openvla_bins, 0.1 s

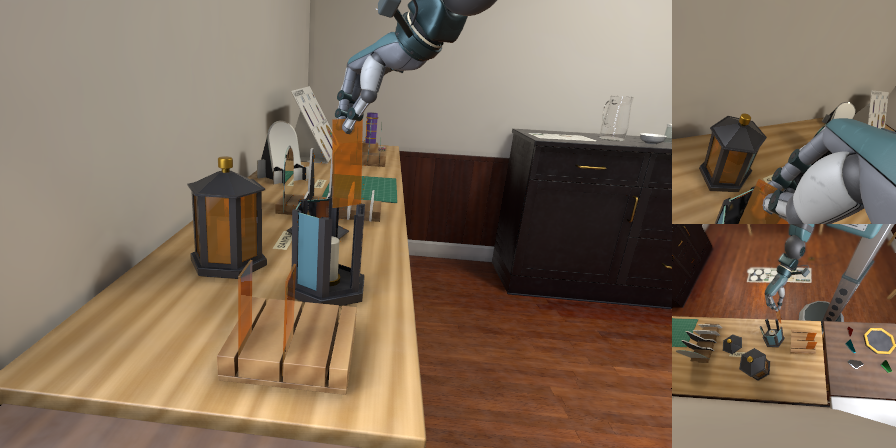R 16 -145 666, -37 89 26, -43 -41 80, 0, tips 16 40 123, 21 51 125, 4 51 125. Base. Camera 1123, 5 -94 -33

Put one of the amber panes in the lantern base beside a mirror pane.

127 131 130 129 126 127 0 128 128 128 128 128 128 128 128 128 128 128 128
